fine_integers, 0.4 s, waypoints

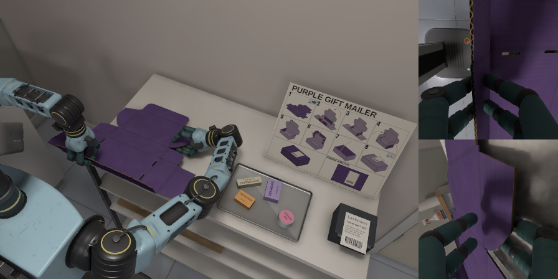R 582 -96 44, -14 86 -48, -21 -50 -84, 27, tips 19 -21 131, 19 23 131, -19 23 131, -19 -23 131. L 325 96 147, -2 0 -100, 100 1 -2, 0, tips 19 0 129, 19 -13 129, -19 -13 129, -19 0 128. Base. Camera -44 -490 1029, 56 24 -80, 44 -90 3
58246,-9622,4382,-20831,1330,2797,2710,1857,-2054,13145,1857,2276,13124,-1857,2293,13083,-1857,-2263,13133,32536,9603,14663,-21973,-22246,227,0,1856,-32,12868,1857,-1295,12919,-1857,-1291,12881,-1857,-23,12770,0,0,0

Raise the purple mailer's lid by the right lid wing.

58343,-8907,4182,-20822,1424,2726,1079,1857,-1097,13145,1857,1496,13122,-1857,1690,13081,-1857,-1333,13132,32561,9552,14645,-22018,-22257,205,0,1856,-2057,11538,1857,2085,10535,-1857,1883,10702,-1857,-2651,10838,20,63,1
